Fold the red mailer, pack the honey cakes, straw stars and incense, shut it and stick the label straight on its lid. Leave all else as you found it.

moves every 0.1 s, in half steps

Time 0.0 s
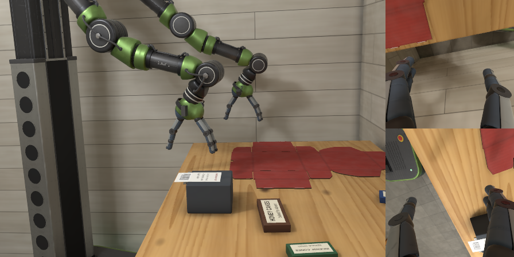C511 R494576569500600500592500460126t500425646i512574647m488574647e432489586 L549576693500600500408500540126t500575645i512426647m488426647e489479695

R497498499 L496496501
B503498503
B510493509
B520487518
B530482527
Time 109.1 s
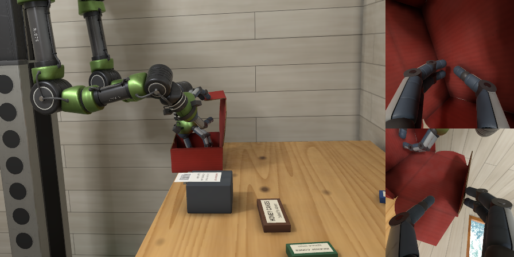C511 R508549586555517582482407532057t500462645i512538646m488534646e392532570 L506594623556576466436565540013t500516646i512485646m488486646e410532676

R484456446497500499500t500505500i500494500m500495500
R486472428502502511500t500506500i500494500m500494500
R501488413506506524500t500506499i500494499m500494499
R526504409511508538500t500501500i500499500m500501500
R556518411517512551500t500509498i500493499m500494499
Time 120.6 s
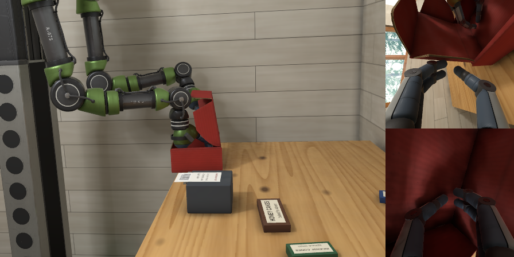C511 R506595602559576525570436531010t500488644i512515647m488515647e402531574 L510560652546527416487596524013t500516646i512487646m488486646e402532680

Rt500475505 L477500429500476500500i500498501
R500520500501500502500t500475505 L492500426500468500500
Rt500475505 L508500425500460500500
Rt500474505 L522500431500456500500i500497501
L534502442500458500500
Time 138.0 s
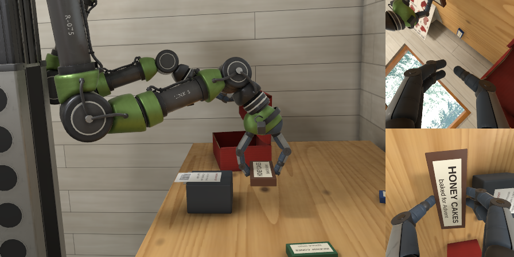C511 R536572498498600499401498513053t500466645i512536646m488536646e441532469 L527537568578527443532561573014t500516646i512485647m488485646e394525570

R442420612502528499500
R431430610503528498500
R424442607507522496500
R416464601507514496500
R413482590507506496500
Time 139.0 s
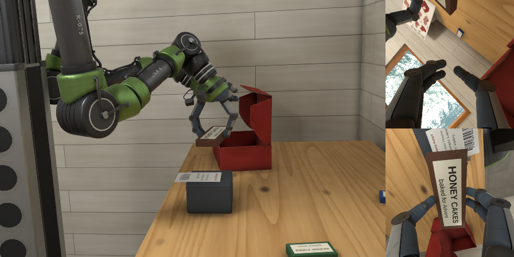C511 R510558533503600504405501531053t500466645i512536646m488536646e441532474 L526537568578527443532561573014t500516646i512485647m488485646e394525570

hold
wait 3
R499498498
hold
hold
R499498498 B501501503
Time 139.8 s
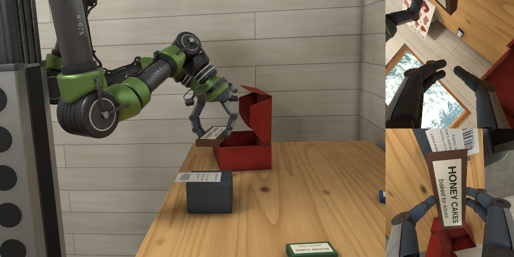C511 R511558533502600504405501531053t500466645i512536646m488536646e441532474 L527537568578527443532561573014t500516646i512485647m488485646e394525570

B505504513
B510508526
B515512540
B519516551
B522520561
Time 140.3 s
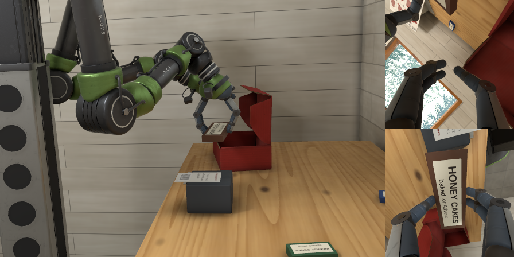C511 R514558549502600505402501520053t500466645i512536646m488536646e452532483 L526537586584527453524560576014t500516646i512485647m488485646e394525573

B525522568
B526523573
B526524574
B526523573
B525522569
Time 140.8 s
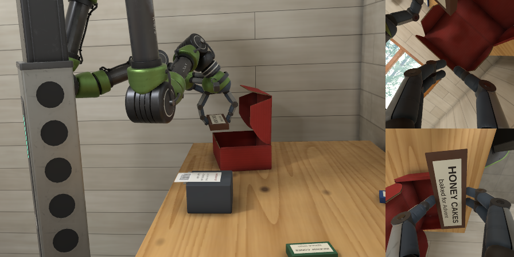C511 R516558590501600505400501493053t500466645i512536646m488536646e473532509 L517537628594527477502561580014t500516646i512485647m488485646e393525581

B522520562
B519517553
B515513542
B510509529
B505504515
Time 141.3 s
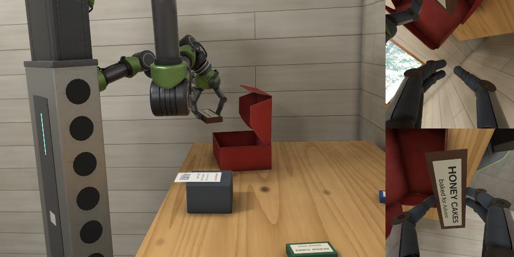C511 R510558617500600504403501475053t500466645i512536646m488536646e482532529 L504537655596527494488561578014t500516646i512485647m488485646e390525585

hold
hold
hold
hold
hold
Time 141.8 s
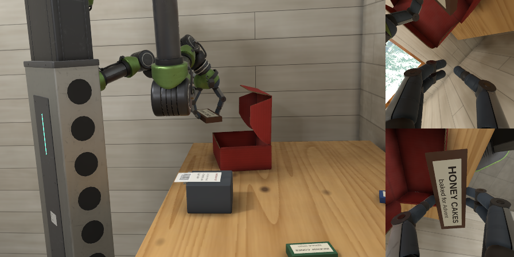C511 R509558617500600505403501475053t500466645i512536646m488536646e483532530 L503537655596527495487560579014t500516646i512485647m488485646e391525585

hold
hold
hold
R502500496500502500500
R514508488498508501500
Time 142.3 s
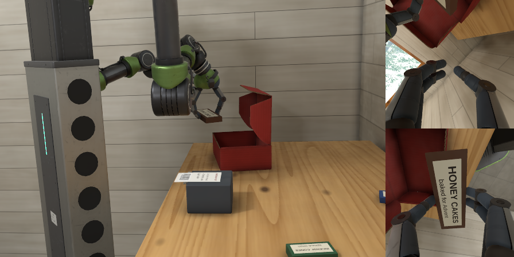C511 R509558617500600505403501475053t500466645i512536646m488536646e483532530 L503537656596527495487561579014t500516646i512485647m488485646e391525585

R531520482497516499500
R553538472496526501500
R572554467493532500500
R580564472493526500500
R579570482496518501500
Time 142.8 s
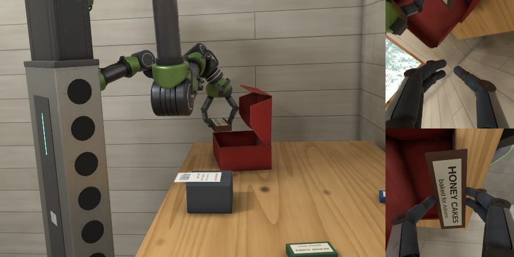C511 R521567612500600501400500492053t500466645i512536646m488536646e484532529 L503537656596527495487561579014t500516646i512485647m488485646e391525585

R574572492
R567574497
R557576499
R545576499501500497500
R529570500
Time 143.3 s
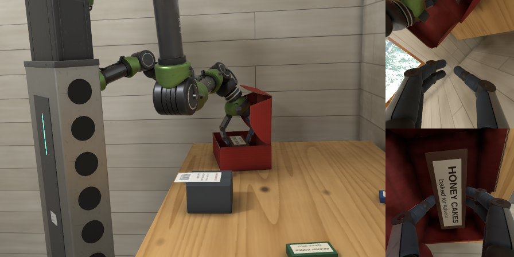C511 R536584611499600500400499496053t500466645i512536646m488536646e486532531 L503537656596527495487561579014t500516646i512485647m488485646e391525585

R517562501
R509550499
R503538498t500511498i500490498m500490498
R501522497t500504500i500497500m500497500
R499510498t500499500i500501500m500501500
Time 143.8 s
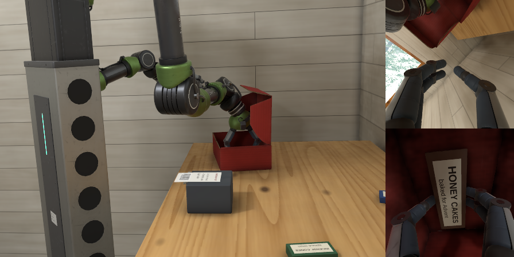C511 R538594611500600500400500496054t500466645i512536646m488536646e486532532 L503537656596527495487561579014t500516646i512485647m488485646e391525585

Rt500498500i500502500m500502500
Rt500498500i500503500m500503500
hold
Rt500496500i500504500m500504500
Rt500495500i500502500m500503500
Rt500495500m500502500
